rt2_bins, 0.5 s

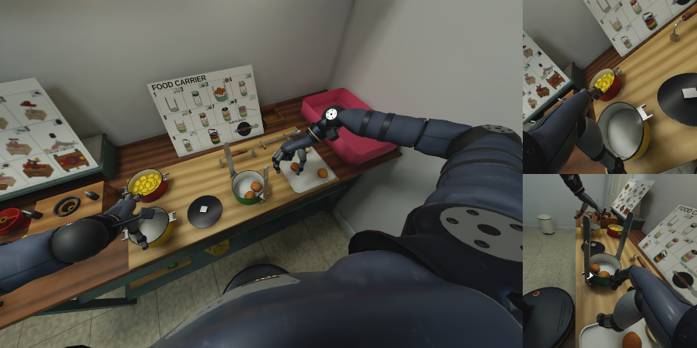R 425 -230 112, -37 24 -90, 46 88 4, 53, tips 15 13 125, 24 81 125, 7 81 125, -10 41 66, -21 39 60. L 400 255 97, -1 0 -100, -99 -12 1, 96, tips 15 35 108, 21 -128 109, 4 -129 110, -12 -129 106, -30 -123 86. Head -19 56. Camera 118 -23 619, 53 -18 -83, -33 -95 0

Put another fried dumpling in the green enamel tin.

0 126 44 110 109 106 94 92 128 126 128 128 130 128 128 130 128 128 128 128 128 128 128 128 128 128 128 128 128 0 128 128 128 128 128 128 128 128 128 128 128 128 128 128 128 128 128
